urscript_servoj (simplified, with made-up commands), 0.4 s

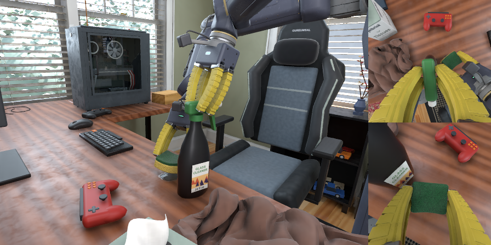R joints 76 55 -117 105 -136 24 21, 567 -257 53, 39 44 -81, 74 -67 0, 74. L joints 89 -7 -102 93 103 -105 150, 530 -160 225, 33 9 -94, 24 -97 0, 24. Camera 729 346 355, -29 -91 -29, -95 30 3
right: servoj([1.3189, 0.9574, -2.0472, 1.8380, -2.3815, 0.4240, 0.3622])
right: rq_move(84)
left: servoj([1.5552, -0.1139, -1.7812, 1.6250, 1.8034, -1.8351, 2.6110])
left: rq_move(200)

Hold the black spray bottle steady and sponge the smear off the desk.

right: servoj([1.2666, 0.9408, -2.0268, 1.7963, -2.3975, 0.4003, 0.3683])
right: rq_move(88)
left: servoj([1.5535, -0.1142, -1.7819, 1.6239, 1.8016, -1.8342, 2.6099])
left: rq_move(218)
